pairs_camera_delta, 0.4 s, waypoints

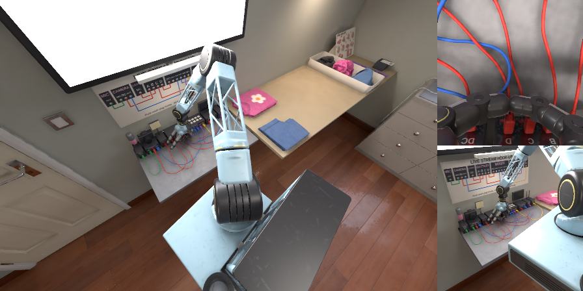R -257 -51 1226, -8 59 80, -78 46 -42, 0, tips 0 -12 159, 30 126 155, 0 7 162, -30 126 156. Base. Camera 994, 0 -59 -81

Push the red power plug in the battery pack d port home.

position x=+2 y=+6 z=-2 rotation rx=-1.7 ry=-3.0 rz=+0.0 thumb thumb_x=+0 thumb_y=+12 thumb_z=-8 index index_x=+0 index_y=+0 index_z=+0 middle middle_x=+0 middle_y=-19 middle_z=-13 ring ring_x=+0 ring_y=+1 ring_z=+0 | base forward=+0 left=+0 turn_left=+0.0
